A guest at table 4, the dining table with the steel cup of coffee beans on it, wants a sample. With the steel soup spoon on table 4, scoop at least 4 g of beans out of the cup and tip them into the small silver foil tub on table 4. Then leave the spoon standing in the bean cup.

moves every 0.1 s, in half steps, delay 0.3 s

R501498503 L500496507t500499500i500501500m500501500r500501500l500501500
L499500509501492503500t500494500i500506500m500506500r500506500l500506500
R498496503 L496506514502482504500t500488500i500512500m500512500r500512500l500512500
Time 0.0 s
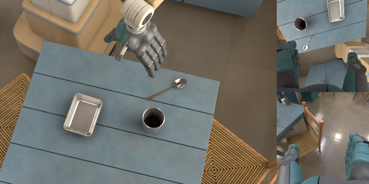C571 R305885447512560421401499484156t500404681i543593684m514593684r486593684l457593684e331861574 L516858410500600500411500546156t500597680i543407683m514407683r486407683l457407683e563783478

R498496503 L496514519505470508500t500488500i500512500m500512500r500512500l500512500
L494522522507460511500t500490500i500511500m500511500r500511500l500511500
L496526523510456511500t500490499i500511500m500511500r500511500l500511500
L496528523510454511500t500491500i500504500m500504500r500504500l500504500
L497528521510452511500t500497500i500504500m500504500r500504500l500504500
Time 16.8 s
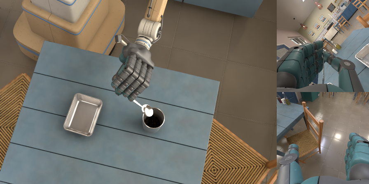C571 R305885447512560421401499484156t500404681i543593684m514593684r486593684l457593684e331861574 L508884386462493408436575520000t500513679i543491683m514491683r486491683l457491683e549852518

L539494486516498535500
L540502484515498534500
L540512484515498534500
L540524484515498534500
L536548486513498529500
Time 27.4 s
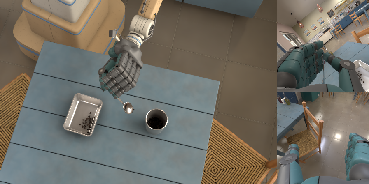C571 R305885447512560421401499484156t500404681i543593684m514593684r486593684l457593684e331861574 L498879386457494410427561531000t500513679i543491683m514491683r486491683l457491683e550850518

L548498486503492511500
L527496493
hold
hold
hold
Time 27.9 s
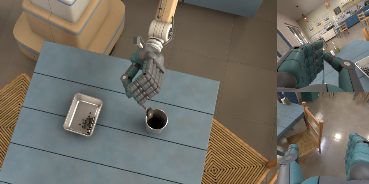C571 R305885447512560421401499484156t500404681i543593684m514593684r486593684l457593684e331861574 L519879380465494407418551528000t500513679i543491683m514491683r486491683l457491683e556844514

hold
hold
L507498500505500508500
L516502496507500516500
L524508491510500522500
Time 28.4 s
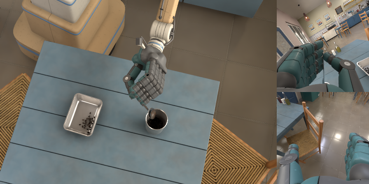C571 R305885447512560421401499484156t500404681i543593684m514593684r486593684l457593684e331861574 L520879380465494406418550527000t500513679i543491683m514491683r486491683l457491683e556844514

L529518490512500526500
L534534485513500529500
L534554485513498529500
L527566490510498522500
L515564495506500513500
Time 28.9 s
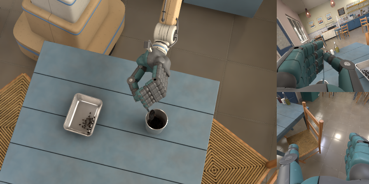C571 R305885447512560421401499484156t500404681i543593684m514593684r486593684l457593684e331861574 L526883377466496406410532531000t500513679i543491683m514491683r486491683l457491683e554845510

L504552500502500504500
L500534504499498497500
L494520506495498488500
L491510507493500480500
L488508509491500476500
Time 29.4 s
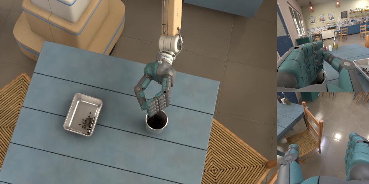C571 R305885447512560421401499484156t500404681i543593684m514593684r486593684l457593684e331861574 L531899375467497406407517532000t500513679i543491683m514491683r486491683l457491683e545852504

L486510508489500472500
L489512507487500471500
L491512507487500471500
L490508508487500471500
L486500508487500471500
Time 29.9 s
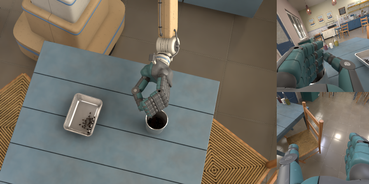C571 R305885447512560421401499484156t500404681i543593684m514593684r486593684l457593684e331861574 L528904377466496406413538530000t500513679i543491683m514491683r486491683l457491683e540856503

L479492511485500470500
L473488514484502467500
L472490516484502467500
L472496516484500467500
L472504516484500467500
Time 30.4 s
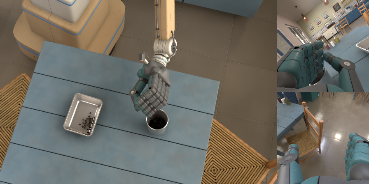C571 R305885447512560421401499484156t500404681i543593684m514593684r486593684l457593684e331861574 L525906378465493407425562524000t500514679i543491683m514491683r486491683l457491683e538857503

L473508514486500469500
L477508512487502471500
L478508513487502471500
L477508515488500474500
L477506515488500477500
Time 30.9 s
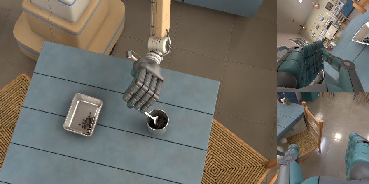C571 R305885447512560421401499484156t500404681i543593684m514593684r486593684l457593684e331861574 L517907381462492408448584514000t500514679i543491683m514491683r486491683l457491683e537859506

L478506513490500478500
L479508511492500479500
L483510509491502480500
L489508507491502480500
L490508506491500480500
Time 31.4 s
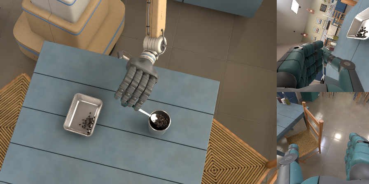C571 R305885447512560421401499484156t500404681i543593684m514593684r486593684l457593684e331861574 L511910384459491409470595505000t500514679i543491683m514491683r486491683l457491683e534861507

L491506507491500483500
L494502506494500487500
L498500503496500491500
L498498503497500493500
hold
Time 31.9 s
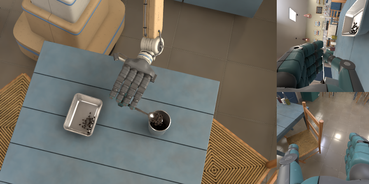C571 R305885447512560421401499484156t500404681i543593684m514593684r486593684l457593684e331861574 L508914386457491410488599496000t500514679i543491683m514491683r486491683l457491683e531863506

L499496502
hold
hold
hold
hold
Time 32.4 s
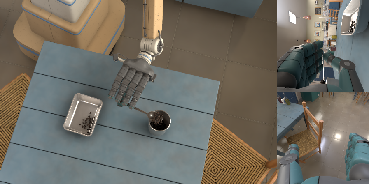C571 R305885447512560421401499484156t500404681i543593684m514593684r486593684l457593684e331861574 L508914386456491410492600494000t500514679i543491683m514491683r486491683l457491683e530863505

hold
L503492502499500497500t500484494m500512494r500512494l500511495
L503488502499500495500
L496486502497502493500
L484488507497502493500
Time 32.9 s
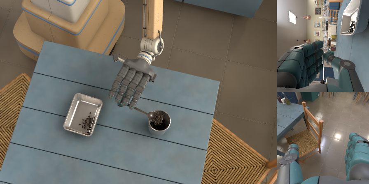C571 R305885447512560421401499484156t500404681i543593684m514593684r486593684l457593684e331861574 L508914386456492410492600494000t500514679i543491683m514491683r486491683l457491683e530863505

L466490510498504496500
L453494516498504499500
L445496518498506499500
L442496519498508499500
L439496520500508500500
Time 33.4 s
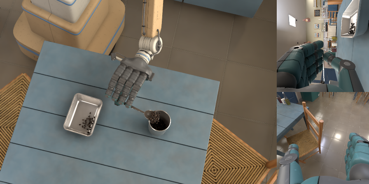C571 R305885447512560421401499484156t500404681i543593684m514593684r486593684l457593684e331861574 L503912387454492412496600493000t500514680i543491683m514491683r486491683l457491683e532863507

L439496520500508500500
L437498521500508500500
L434498521500508500500
L431496522500508500500
L431498522500508500500
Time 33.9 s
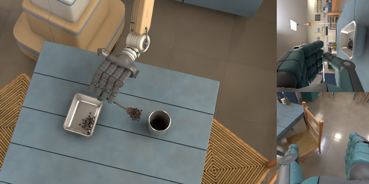C571 R305885447512560421401499484156t500404681i543593684m514593684r486593684l457593684e331861574 L487913392449492415496600493000t500514680i543491683m514491683r486491683l457491683e528866512

L427500522500510500500
L427500522500510500500
L427502522501510503500
L427504522502510504500
L427506522502510504500
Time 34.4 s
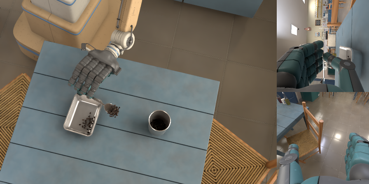C571 R305885447512560421401499484156t500404681i543593684m514593684r486593684l457593684e331861574 L468913397443492419495600493000t500514680i543491683m514491683r486491683l457491683e520870516

L429508521504510505500
L434512521507508509500
L439514520509508512500
L464506514515506518500
L490492506521502524500
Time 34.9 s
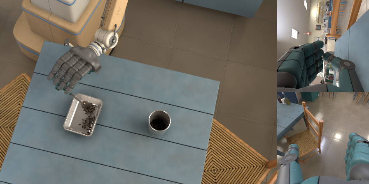C571 R305885447512560421401499484156t500404681i543593684m514593684r486593684l457593684e331861574 L448916402437491423490599497000t500514680i543491683m514491683r486491683l457491683e510873518

L507484500524500526500
L512480495523502528500
L513478494523502528500
L512478491523500528500
L516476489525498529500
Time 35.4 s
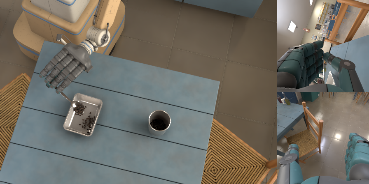C571 R305885447512560421401499484156t500404681i543593684m514593684r486593684l457593684e331861574 L441916404437491423470594514000t500514680i543491683m514491683r486491683l457491683e505875520

L517474487524498530500
L520474486522500529500
L523474485523500528500
L527474481525500529500
L528474480524500530500
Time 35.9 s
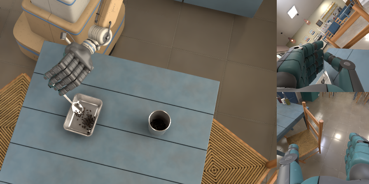C571 R305885447512560421401499484156t500404681i543593684m514593684r486593684l457593684e331861574 L445910401440492421446577534000t500514680i543491683m514491683r486491683l457491683e508874521

L529474478522498529500
L530474476524498530500
L531474474522500529500
L534476474523500528500
L531478474521498524500
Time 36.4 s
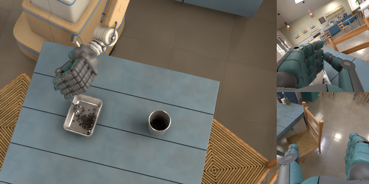C571 R305885447512560421401499484156t500404681i543593684m514593684r486593684l457593684e331861574 L453904395442495419428550548000t500514680i543491683m514491683r486491683l457491683e515872519

L529482478519498523500
L524488484514498520500
L520490486510500515500
L511494493507500509500
hold
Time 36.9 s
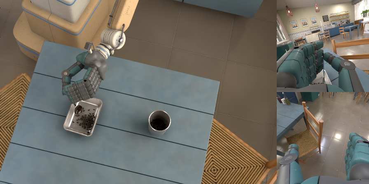C571 R305885447512560421401499484156t500404681i543593684m514593684r486593684l457593684e331861574 L461899388443497418419520555000t500514680i543491683m514491683r486491683l457491683e522869515

hold
hold
hold
hold
hold
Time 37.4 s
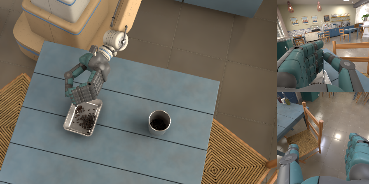C571 R305885447512560421401499484156t500404681i543593684m514593684r486593684l457593684e331861574 L463899386444497417418514555000t500514680i543491683m514491683r486491683l457491683e524868513

hold
L498482508494498494500
L496466514489498487500
L495452520484498479500
L500444523481498477500
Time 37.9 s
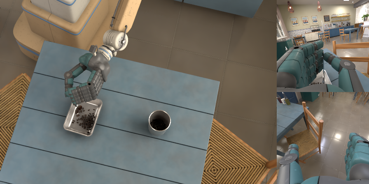C571 R305885447512560421401499484156t500404681i543593684m514593684r486593684l457593684e331861574 L463899386444497417418515555000t500514680i543491683m514491683r486491683l457491683e524868513

L516444521478496475500
L536450514477492472500
L562458504479490473500
L585468497482488475500
L597478490483486481500
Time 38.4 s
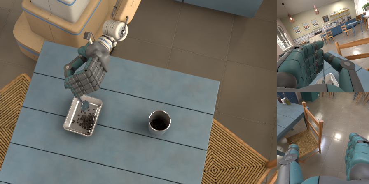C571 R305885447512560421401499484156t500404681i543593684m514593684r486593684l457593684e331861574 L464886391446495416422540548000t500514680i543491683m514491683r486491683l457491683e529866519

L600482485488486486500
L601488479492486493500
L602494477497486498500
L601496474500486504500
L599496475502488508500
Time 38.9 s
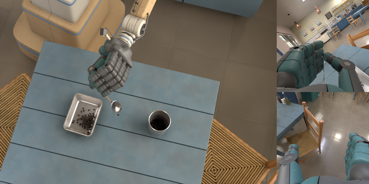C571 R305885447512560421401499484156t500404681i543593684m514593684r486593684l457593684e331861574 L488879388453494412428560535000t500514680i543491683m514491683r486491683l457491683e545855520

L591496475505490512500
L582498479505490515500
L563498484505492512500
L543498491502494508500
L521498496501496505500
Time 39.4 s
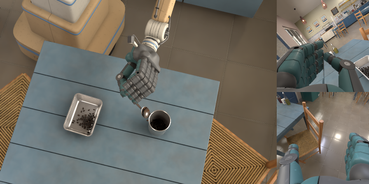C571 R305885447512560421401499484156t500404681i543593684m514593684r486593684l457593684e331861574 L514879381461494408422555529000t500514680i543491683m514491683r486491683l457491683e554845515

hold
hold
L499496502
hold
hold
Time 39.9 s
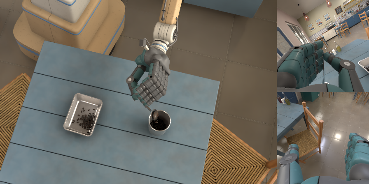C571 R305885447512560421401499484156t500404681i543593684m514593684r486593684l457593684e331861574 L522879379465494407418550528000t500514680i543491683m514491683r486491683l457491683e556843512

L507498500503500507500
L514502497505500515500
L520508493510500522500
L527516490512500526500
L533536487513498529500
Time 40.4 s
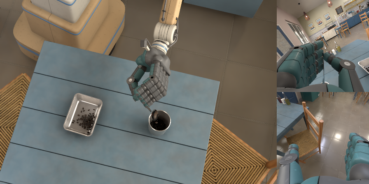C571 R305885447512560421401499484156t500404681i543593684m514593684r486593684l457593684e331861574 L524880378465494406415545529000t500514680i543491683m514491683r486491683l457491683e556843512

L533554487513498529500
L524564491511500521500
L514564497507500511500
L504552500
L498534503499498497500
